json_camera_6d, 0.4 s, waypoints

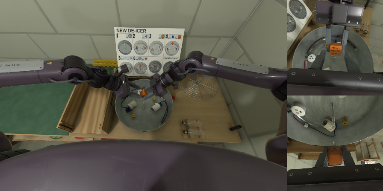R 7 -6 584, -69 48 54, 19 84 -50, 33. L -30 -21 546, 69 23 68, 21 84 -50, 49. Base. Camera 685, 0 -51 -86
{"right": {"position": [0.007, -0.006, 0.584], "rotation": [0.695, 0.243, 0.676, 0.194, 0.842, -0.503], "gripper": 0.033}, "left": {"position": [-0.030, -0.021, 0.546], "rotation": [0.692, -0.487, -0.534, 0.207, 0.842, -0.498], "gripper": 0.049}, "base": [0.000, 0.000, 0.000]}

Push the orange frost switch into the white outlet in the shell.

{"right": {"position": [0.009, -0.006, 0.584], "rotation": [0.696, 0.242, 0.676, 0.195, 0.843, -0.502], "gripper": 0.000}, "left": {"position": [-0.008, -0.011, 0.567], "rotation": [0.691, -0.487, -0.534, 0.208, 0.842, -0.498], "gripper": 0.049}, "base": [0.000, 0.000, 0.000]}
